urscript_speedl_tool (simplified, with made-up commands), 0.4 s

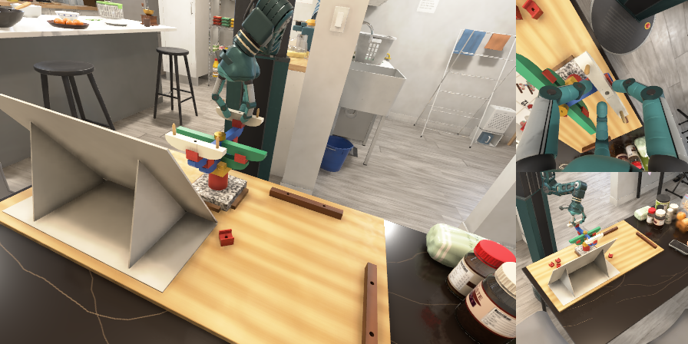R -25 233 646, 5 100 8, 99 -6 12, 37, tips 0 -26 152, 23 13 152, -23 13 152. Base. Camera 444, 6 54 84, 99 -12 0

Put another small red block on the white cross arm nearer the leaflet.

speedl(in_tool([-0.012, -0.087, -0.144, 0.12, -0.13, 0.14]), a=5)
rq_move(187)
set_thumb([0.000, 0.000, 0.000])
set_index([0.000, 0.000, 0.000])
set_middle([0.000, 0.000, 0.000])
set_base([0.000, 0.000, 0.000])
